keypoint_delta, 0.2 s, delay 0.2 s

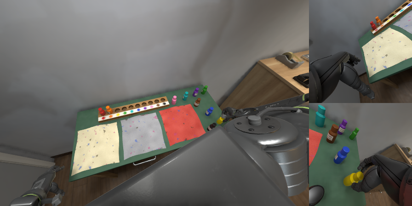R 435 626 331, 0 100 0, 32 0 95, 39, tips 13 14 105, 20 65 105, 5 65 105, -9 34 55, -18 33 50. L -383 563 5, 0 100 0, 47 0 -88, 81, tips 13 10 103, 18 -89 104, 3 -90 105, -11 -90 102, -24 -88 86. Base. Head -28 55. Camera 1501, 0 82 57, 100 0 0

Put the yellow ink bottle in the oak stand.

R502501501502499507498499495t500504500i500496500m500496500l501500499 L500500500 B500500500 E500500
